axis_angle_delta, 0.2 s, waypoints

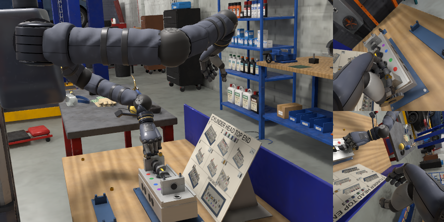R 640 -50 1234, 37 12 -92, -38 92 -4, 44, tips 15 17 124, 21 76 126, 4 76 125, -12 77 122, -27 78 110. L 419 113 923, -1 0 -100, 7 100 0, 2, tips 18 -34 106, 19 -58 107, 7 -44 73, -10 -40 65, -21 -39 59. Base. Camera 53 -1274 1452, 30 92 -23, 95 -32 -5

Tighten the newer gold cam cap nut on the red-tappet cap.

right position: 0.0 0.0 0.0; gripper: 4.4; thumb: 0.0 0.0 0.0; index: 0.0 0.1 0.0; middle: 0.0 0.1 0.0; ring: 0.0 -0.1 0.0; little: 0.0 0.0 0.0
left position: -0.1 -0.1 0.1; rotation: 0.00 -0.01 -1.00 8.1; gripper: 0.0; thumb: 0.2 -2.0 -1.2; index: 0.4 1.8 -1.2; middle: 0.0 0.0 -0.3; ring: 0.0 0.0 -0.3; little: 0.1 0.0 -0.2
base: 0.0 0.0 0.0
